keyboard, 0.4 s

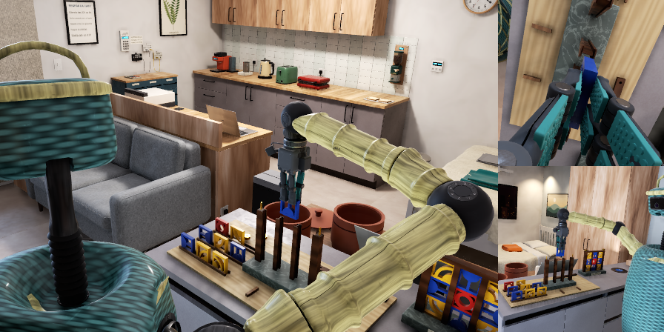R 138 515 1116, 0 100 0, 68 1 73, 11. Base. Camera 821, 1 36 93, 100 -4 0

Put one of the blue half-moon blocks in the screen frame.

> f6 x11
